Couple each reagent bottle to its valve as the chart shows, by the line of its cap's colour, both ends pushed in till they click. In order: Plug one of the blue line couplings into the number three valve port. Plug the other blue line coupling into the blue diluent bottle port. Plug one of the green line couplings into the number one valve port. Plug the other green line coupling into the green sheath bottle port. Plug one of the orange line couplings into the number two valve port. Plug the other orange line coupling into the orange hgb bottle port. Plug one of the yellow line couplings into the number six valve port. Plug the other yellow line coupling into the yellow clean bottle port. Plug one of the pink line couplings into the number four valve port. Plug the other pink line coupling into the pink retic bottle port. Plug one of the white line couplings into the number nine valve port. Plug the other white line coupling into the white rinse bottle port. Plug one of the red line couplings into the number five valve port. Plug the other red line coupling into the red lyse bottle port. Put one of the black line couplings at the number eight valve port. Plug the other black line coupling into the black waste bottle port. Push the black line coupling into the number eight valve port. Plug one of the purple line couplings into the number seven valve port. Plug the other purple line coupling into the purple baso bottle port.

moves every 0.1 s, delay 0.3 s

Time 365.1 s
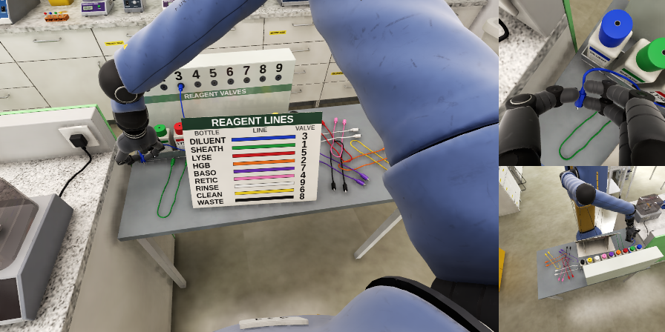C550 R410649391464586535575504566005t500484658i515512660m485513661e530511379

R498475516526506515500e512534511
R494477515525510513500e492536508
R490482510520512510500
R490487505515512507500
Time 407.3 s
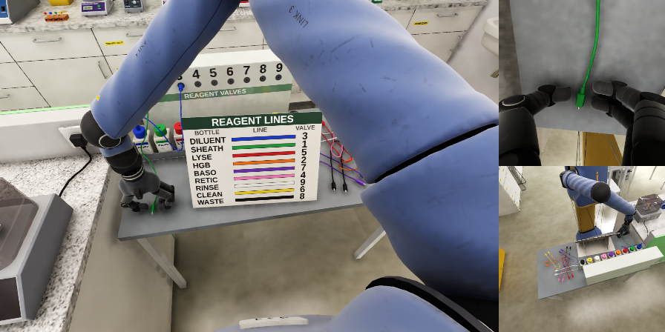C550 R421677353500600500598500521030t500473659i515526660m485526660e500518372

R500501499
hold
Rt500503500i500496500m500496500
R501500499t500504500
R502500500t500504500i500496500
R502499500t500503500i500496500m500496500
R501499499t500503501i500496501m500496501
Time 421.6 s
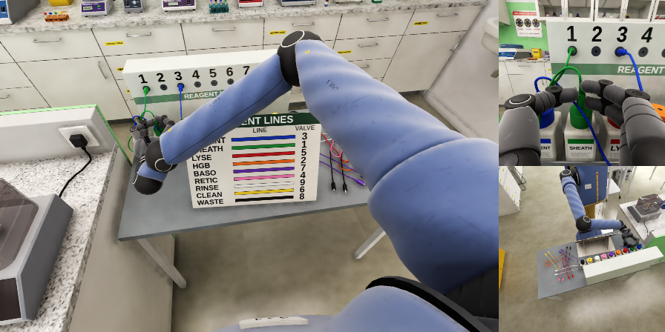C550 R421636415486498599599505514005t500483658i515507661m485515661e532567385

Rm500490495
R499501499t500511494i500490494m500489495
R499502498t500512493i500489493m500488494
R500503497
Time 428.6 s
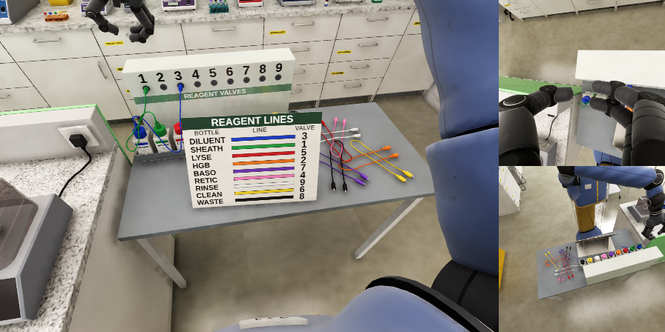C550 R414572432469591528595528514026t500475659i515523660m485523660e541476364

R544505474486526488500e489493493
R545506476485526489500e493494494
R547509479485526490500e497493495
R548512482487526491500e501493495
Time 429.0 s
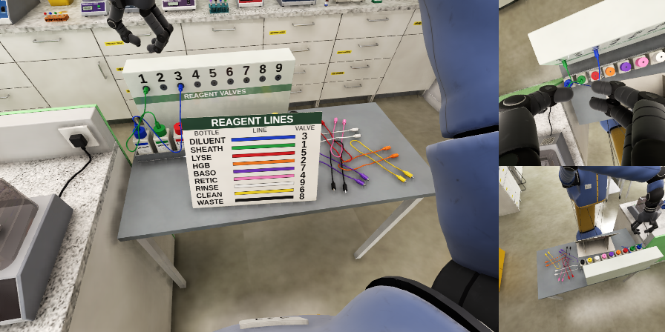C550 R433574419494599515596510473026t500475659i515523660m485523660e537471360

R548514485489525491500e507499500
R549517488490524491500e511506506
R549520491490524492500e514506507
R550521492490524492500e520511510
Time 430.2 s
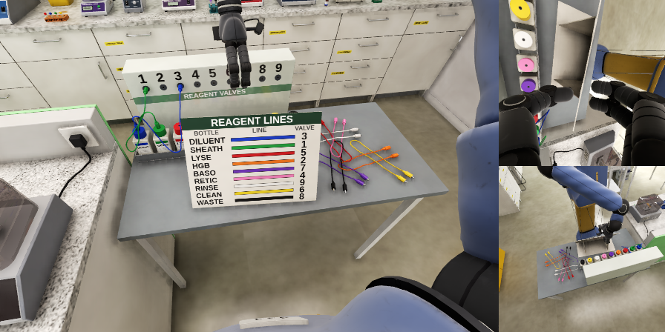C550 R496596400506590456515456411026t500475659i515523660m485523660e568476364

R499513491
R499507493
R500502496
R500500498
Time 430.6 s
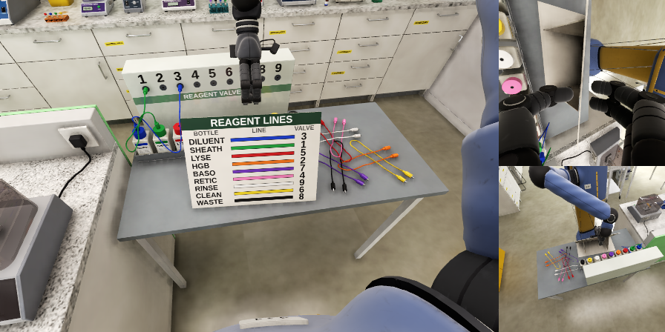C550 R502605395503587451505451413026t500475659i515523660m485523660e578484367

hold
hold
hold
hold
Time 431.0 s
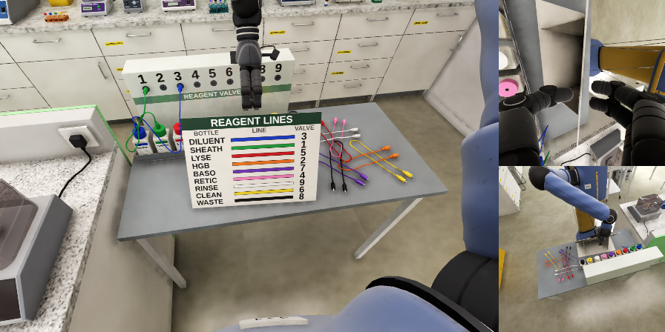C550 R502607394503587451506451413026t500475659i515523660m485523660e579486368

R500501497t500498500i500502500m500502500
R500504495
R500508493
R500512491
R500514490
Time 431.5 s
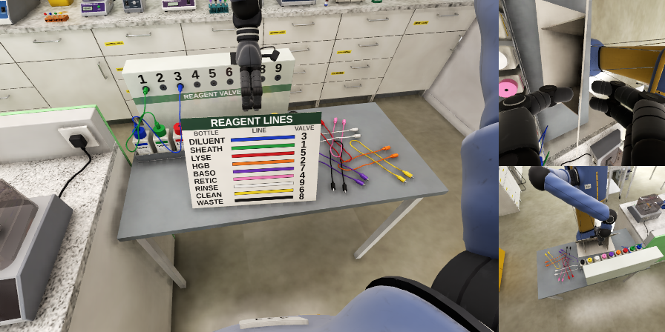C550 R502609393503587451506451413028t500474659i515525660m485525660e580486369

R499514491
R499512491
R500511491
R500508493
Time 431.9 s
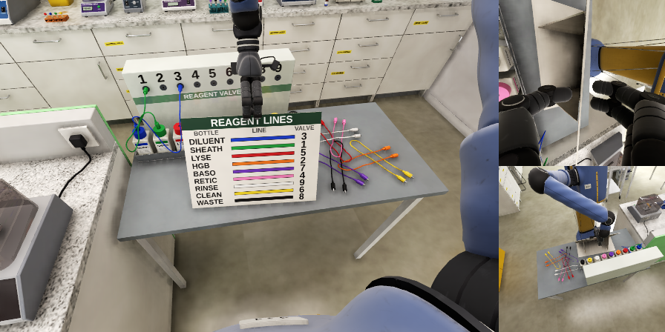C550 R503614390503587451506451413029t500473659i515525660m485525660e582490370

R499505495
hold
hold
hold
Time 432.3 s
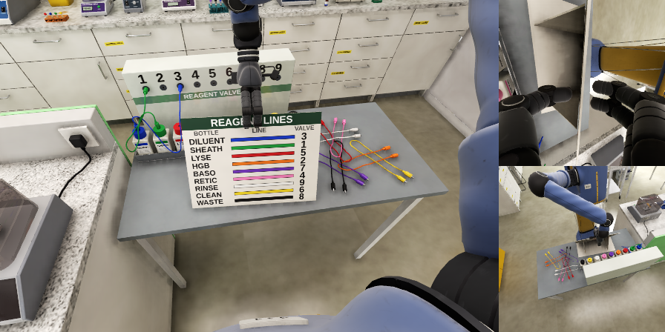C550 R503619387503587451506451413029t500473659i515525660m485525660e584493371

R500499498t500506500i500495500m500495500
hold
Ri500495500m500495500
Rt500503500i500495500m500495500
Rt500502500i500495500m500495500
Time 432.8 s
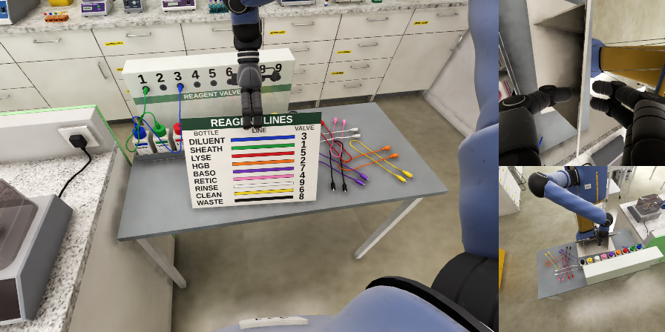C550 R503619387503587451506451413025t500476659i515523660m485523660e584494371

Rt500502500i500495500m500495500
Rt500503500i500495500m500495500
Rt500504500i500495500m500495500
Rt500504500i500495500m500495500
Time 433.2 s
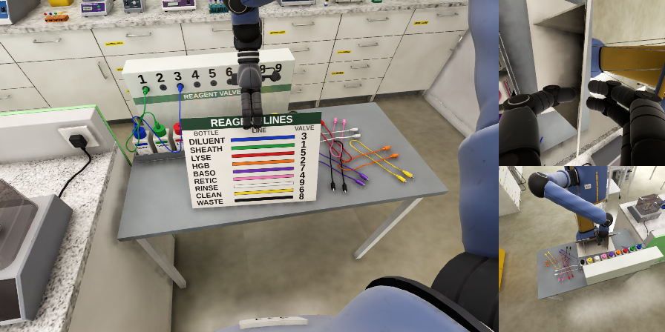C550 R503619387503587451506451413015t500480659i515517660m485517660e584494371

Rt500504500i500495500m500495500
Rt500504500i500495500m500495500
Rt500504500i500495500m500495500
Rt500505499i500500499m500500499
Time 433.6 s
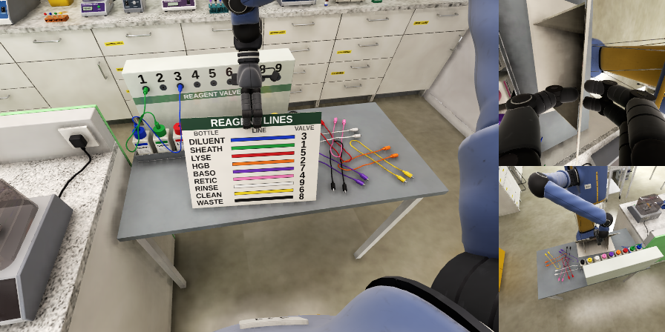C550 R503619387503587451506451413005t500484659i515512660m485512660e584494371

Rt500502498i500498498m500498498
Rt500506495i500495496m500494496
Rt500509493i500490495m500490495
Rt500510493i500490495m500490495
Rt500510494m500490495
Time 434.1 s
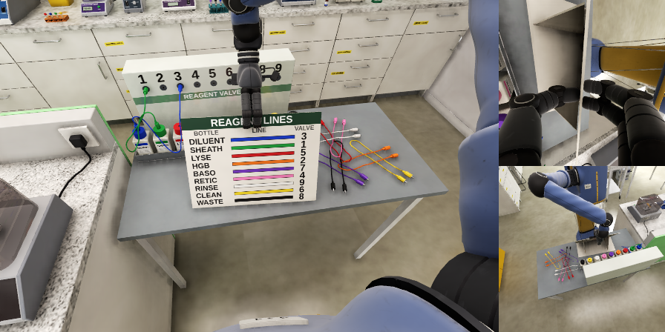C550 R503620387503587451506451413000t500488659i515510660m485510660e584494371

R499498499
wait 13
R499497499
R499496499499501500500
R499494498498501500500
R499492498496500499500
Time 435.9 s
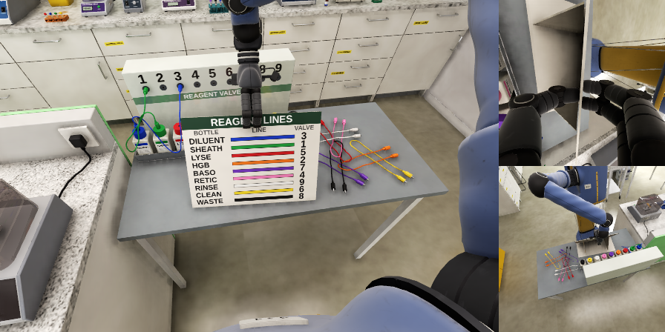C550 R503620387503587451506451413000t500488658i515508659m485508660e584494371

R500490497495500499500
R500490494495501500500e494497500
R501490489496503500500
R502491483496504499500
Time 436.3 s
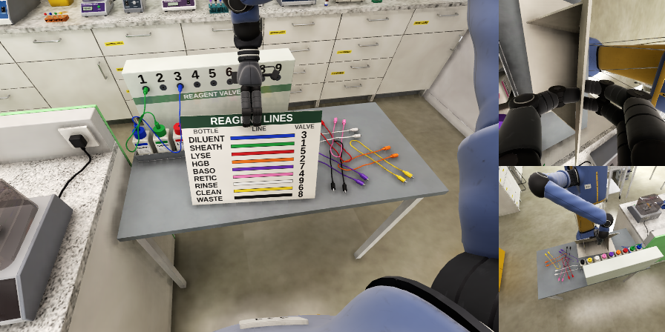C550 R502618387503585448505448415000t500488658i515508660m485508660e583494371

R504494478496505500500
R504496475498506500500
R502497474499508500500
R499497473499510500500
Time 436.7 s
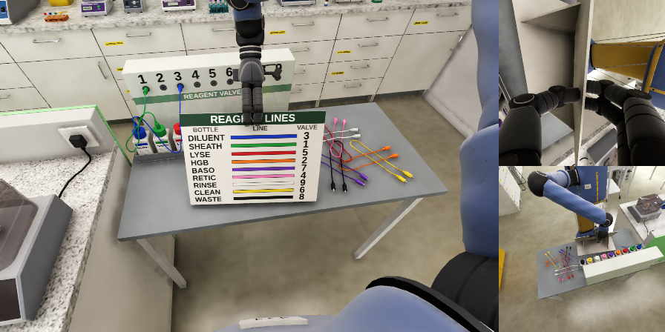C550 R503614382501582443501443418000t500488658i515508660m485508660e585493371

R495498476499511500500
R491499480499512500500
R486499484499513501500
R483498486500515501500e526520496
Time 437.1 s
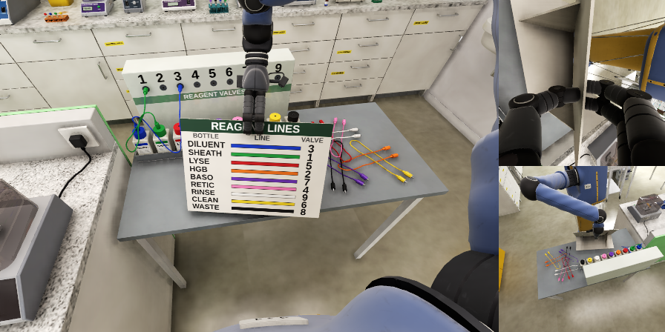C550 R504613371494581442492441419000t500488658i515508660m485508660e600499369

R481498488500516501500e523520496
R480498489499516501500e521522498
R480498489499516501500e519522498
R479498489500517501500e517521497
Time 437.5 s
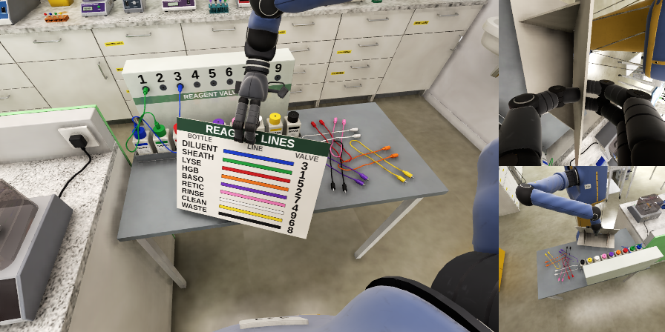C550 R497613363481581445473442423000t500488658i515508660m485508660e613509367

R479499489500517501500e516520497
R479498489500516501500e515518498
R479498489499516501500e514516498
R479498489499516502500e511514497
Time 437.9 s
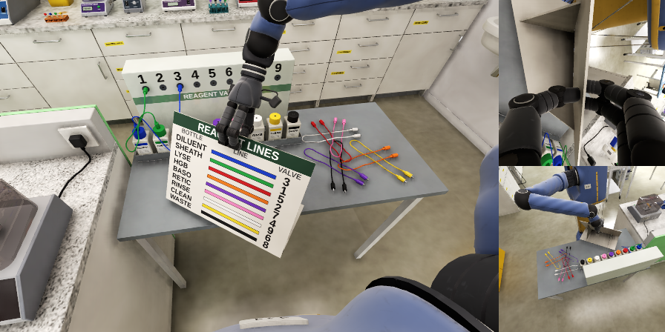C550 R489614360470581450458442431000t500488658i515508660m485508660e618515366

R479498489500517502500
R479498489500517501500
R478498490500515501500
R477499490500514501500
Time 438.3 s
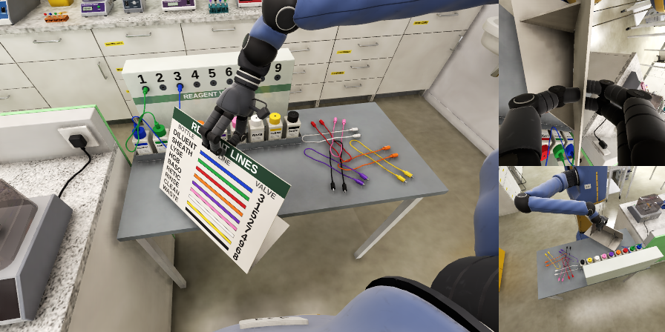C550 R480613356458581458442441443000t500488658i515508660m485508660e622520366

R475498491500514501500
R473498492500512501500e488502507
R471499493500511501500e483501509
R469498493500510501500e479502510
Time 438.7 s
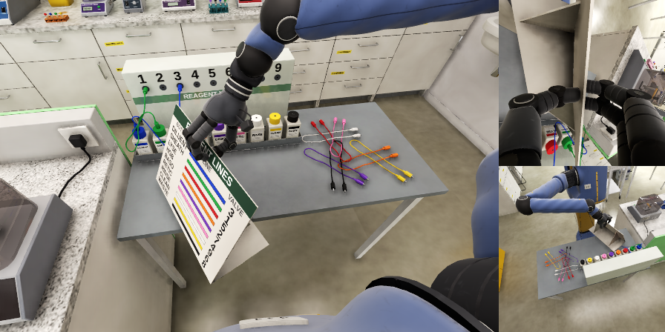C550 R470613352450581470431441458000t500488658i515508660m485508660e621524368

R469498494500509501500e477501510
R469498495500509501500
R469498494501509501500
R469499494501509500500
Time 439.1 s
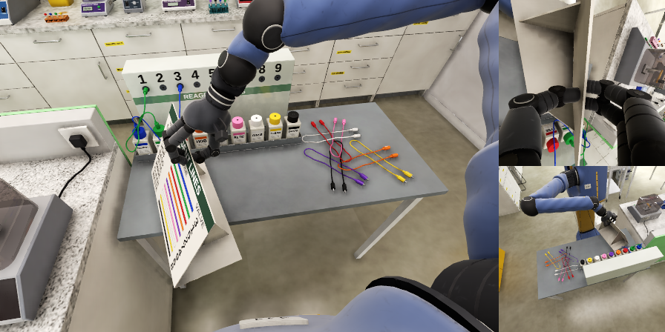C550 R456613349445581479424441472000t500488658i515508660m485508660e608523374

R473500495500508500500
R477502495500506499500e475498507
R482504496501505498500e477496506
R486504497502504497500e479496505
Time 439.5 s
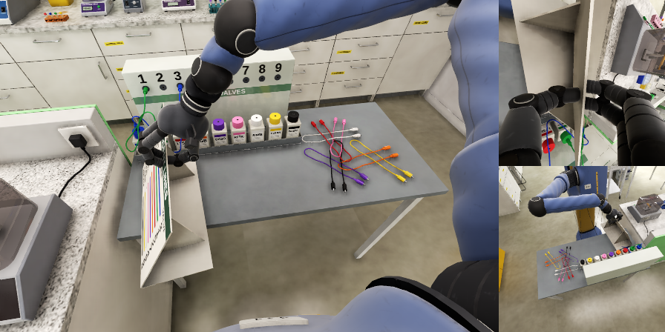C550 R444613348443581487421441481000t500488658i515508660m485508660e597523378

R492505498501502496500e482496503
R496506498501501496500e485495501
R499505498501501496500
R499504498501500497500
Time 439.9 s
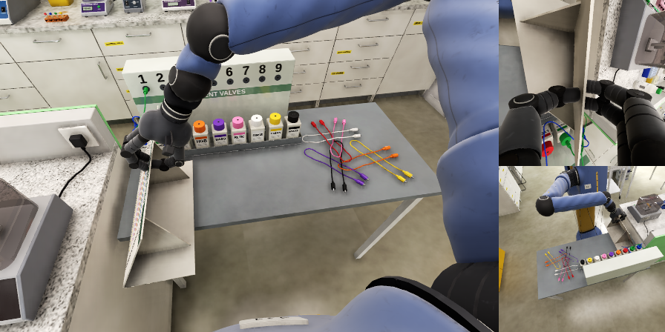C550 R436616347445583492418445487000t500488658i515508660m485508660e583520381

R499502499501500498500
R500501499500500498500
hold
hold
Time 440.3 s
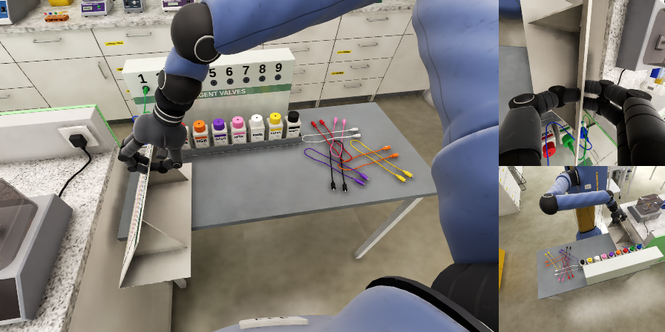C550 R435618347449586493415449488000t500488658i515508660m485508660e579518381

R498500498t500508496i500493497m500493496
Rt500503499i500498499m500497499
Rt500499500i500501500m500501500
Rt500498500i500502500m500502500
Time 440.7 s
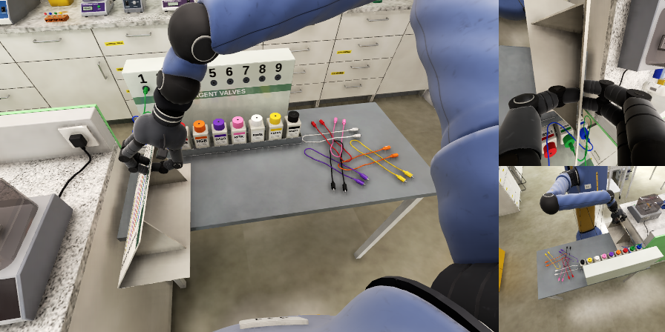C550 R435619347451587493414450488000t500488658i515508659m485508660e578517381

Rt500497499i500503499m500503499
Rt500496499i500504499m500504499
Rt500487500i500513500m500514500
Rt500487502i500514501m500515501
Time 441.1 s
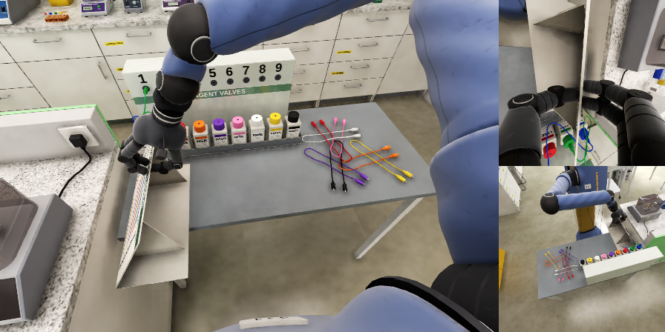C550 R435619347451587493414450488001t500486659i515510660m485509660e578518381

Rt500491501i500512501
Rt500497500m500506500
Rt500500499
hold
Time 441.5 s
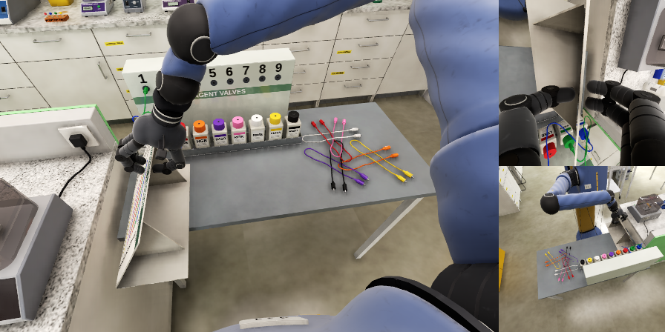C550 R435619347451587493414450488021t500476659i515519660m485520660e578518381

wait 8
R500499499
R501497499
R502495499
R503491499
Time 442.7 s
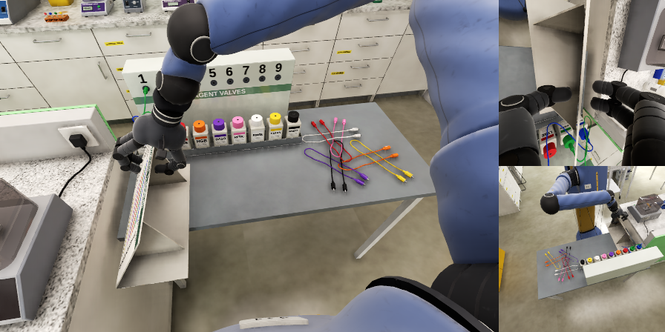C550 R435619347451587493414450488030t500473658i515526660m485525660e578518381

R505487499
R508484500
R509482501
R509479500e516487493
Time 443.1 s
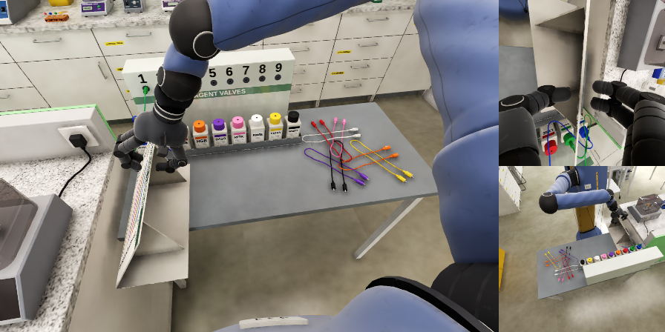C550 R437616347451587493414450488030t500473658i515526660m485525660e580517381

R509476500
R512474502501501499500
R517476503
R525483506500503499500
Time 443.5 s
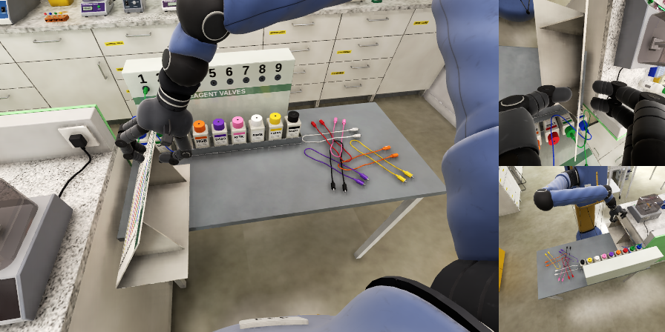C550 R441608348451587493414450488030t500473658i515526660m485525660e585512378

R533493510500506498500e537498488
R540503513500507497500e538500486
R544510514500508497500e542508486
R546513515501509497500e545512485
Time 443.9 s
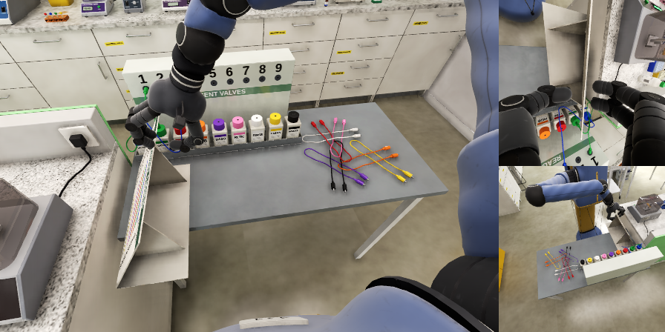C550 R453600352452588497413452492030t500473658i515526660m485525660e600506372

R546513515501510497500e543512483
R546513515500510496500e542511482
R547513515500509496500e541512480
R546512516500509496500e541512479
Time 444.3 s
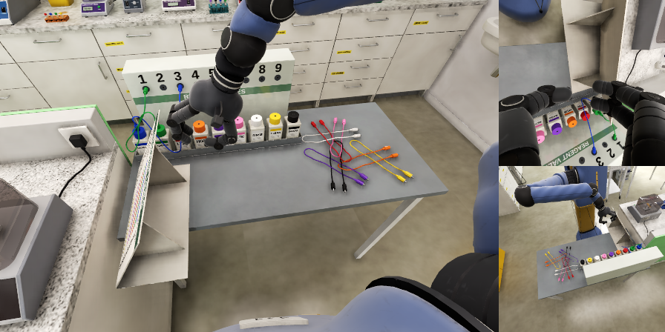C550 R474605359455589503411455504030t500473658i515526660m485525660e618510365

R546512516500509496500
R546513516500509496500
R547514516500509496500e536515476
R546512515500509496500e534513475
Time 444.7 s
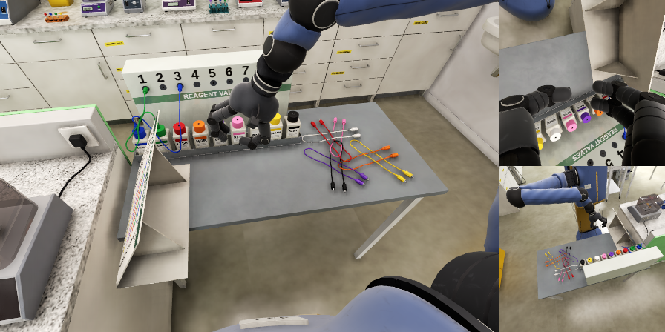C550 R495611366460591508410459517030t500473658i515526660m485525660e635515356

R546512515500510495500e532514476
R546513515499510496500e529515475
R547513516499509496500
R546512517499509495500
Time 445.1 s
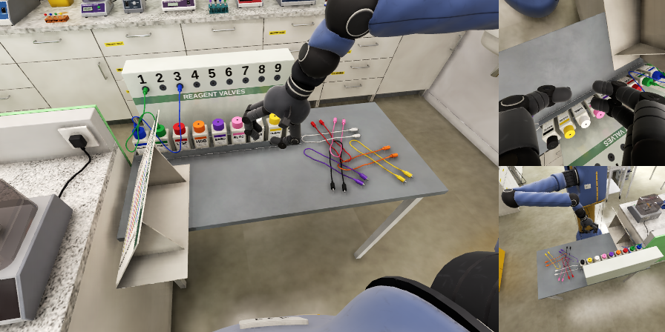C550 R514617372465593512412463528030t500473658i515526660m485525660e647520347

R547513516499510495500
R546513516499510496500e522514476
R546512516498509496500e520512477
R546512516498509495500e518513480
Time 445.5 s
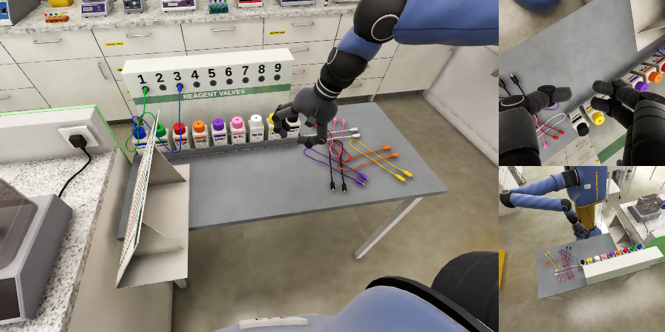C550 R535623380472595515415468542030t500473658i515526660m485525660e659527336

R546512516498509496500e516514480
R546512517498509496500e515513481
R546512517498509495500e513512484
R546512517498509495500e509509487
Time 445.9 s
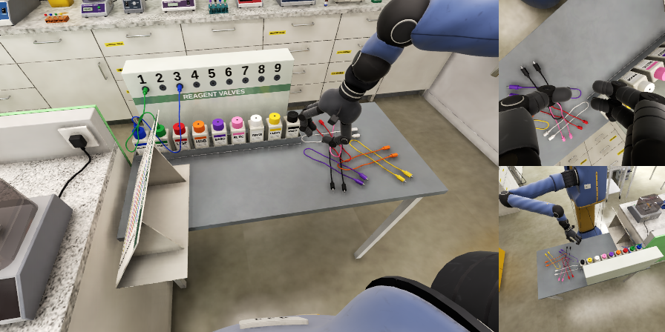C550 R560631388479597515421475556030t500473658i515526660m485525660e670535324

R547512517498510496500e509507486
R546512517498509496500
R546512516498509496500
R546512517497509496500
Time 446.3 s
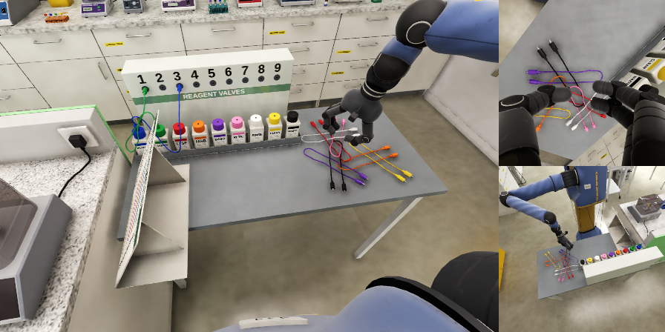C550 R578636395486598513427480566030t500473658i515526660m485525660e674538318

R546512517497509496500
R547512518497509496500
R546511517497509496500e499502502
R546511517497509496500e497499505
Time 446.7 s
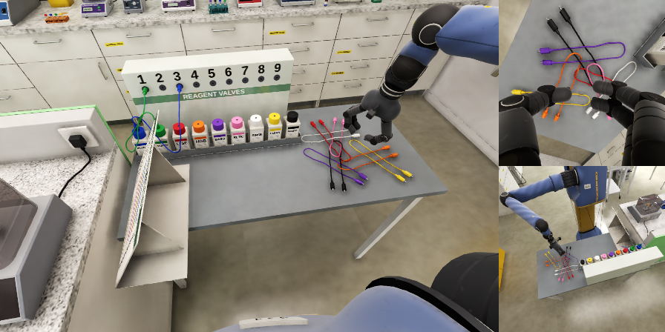C550 R603644403492599509438488577030t500473658i515526660m485525660e677542313

R545512517497509496500e496500507
R543514516497508496500e495502509
R537516514498507497500e494501510
R527521510499506498500
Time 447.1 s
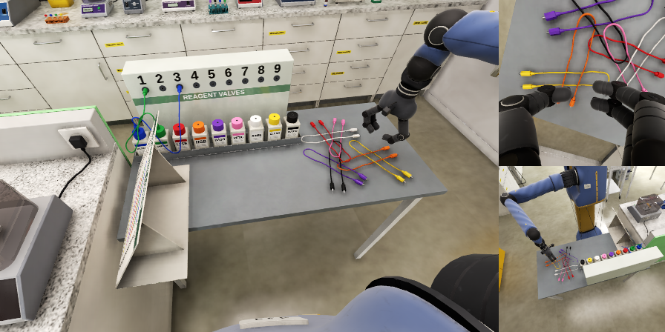C550 R621650409497600504447495585030t500473658i515526660m485525660e677543314

R516524507500504498500
R507525503
R500523500
R499516499
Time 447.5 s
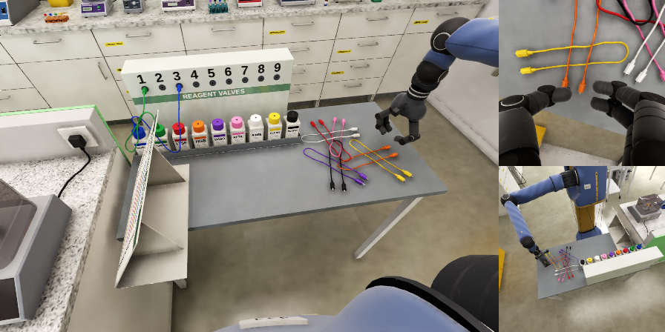C550 R637658415499600500456500590030t500473658i515526660m485525660e675543316

R499509499
R499503499
R499500499500500500500
hold
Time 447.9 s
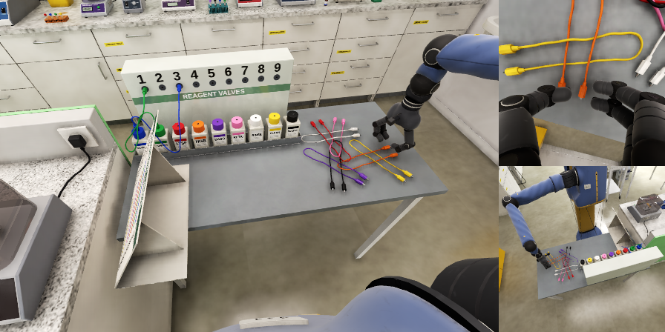C550 R638668415501600500457500590030t500473658i515526660m485525660e674545319

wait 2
R499497499
hold
R499497499
hold
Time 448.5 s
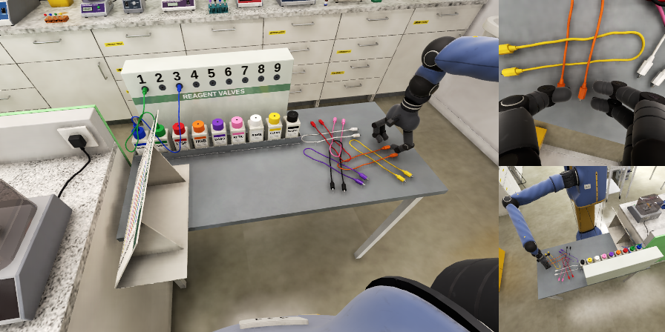C550 R638669415501600500457500590030t500473658i515526660m485525660e673546319

R499498499
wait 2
R500500501
R501503505500501500500
R502507508500503500500
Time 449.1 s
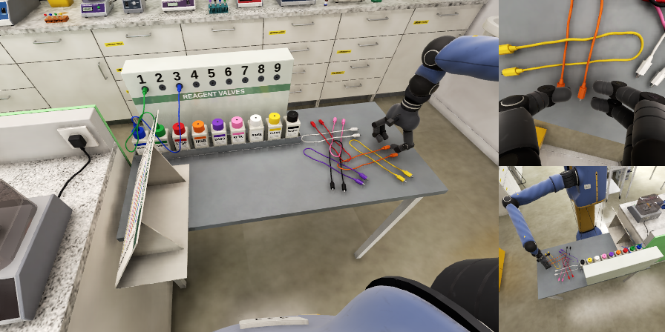C550 R638668415500600500457500590030t500473658i515526660m485525660e673546319

R503509510500503500500
R502510506500502500500
R501510503e494500509
R499506504
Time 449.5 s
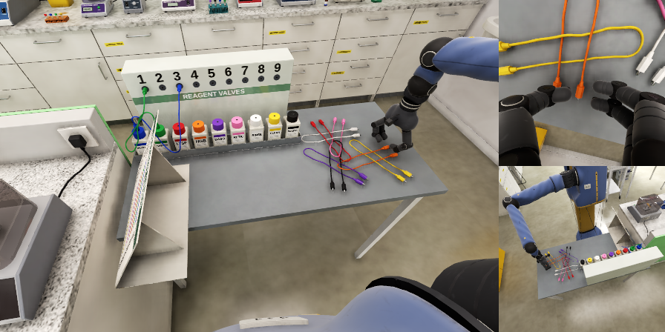C550 R638671418500600500459500591030t500473658i515526660m485525660e672546322

R497501505
R496500506
R497499507
R498501505
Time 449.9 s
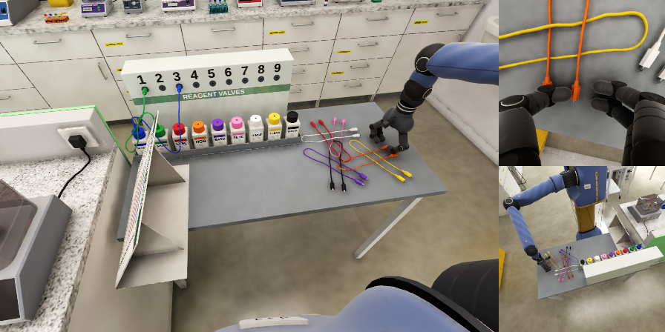C550 R639676421500600500460501592030t500473658i515526660m485525660e669546326

R498502503
R498502501
R499501500
hold
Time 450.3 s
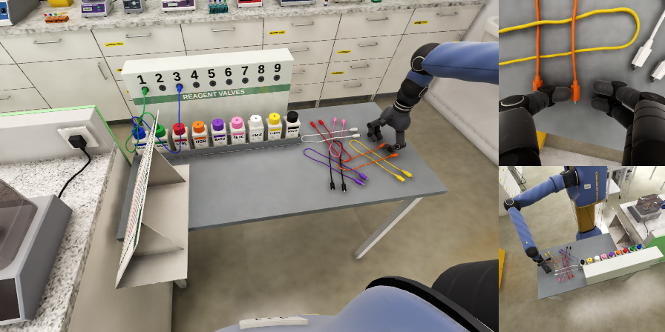C550 R638677424500600500460500592030t500473658i515526660m485525660e668546329

hold
R497499497500496500500
R495499495500491500500
R494499494500490500500m500501501
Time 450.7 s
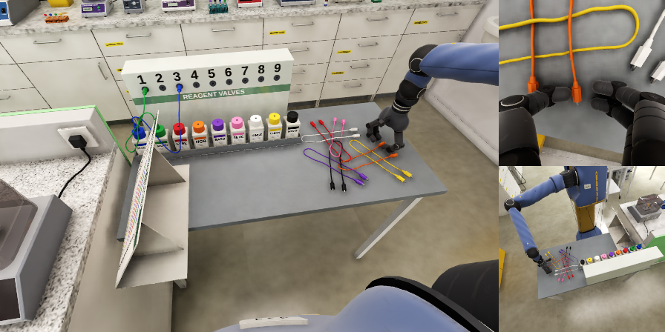C550 R638678425500600500460500592030t500473658i515525660m485525660e667547329

R495499495500491500500i500501501
R496499497500494500500
hold
hold
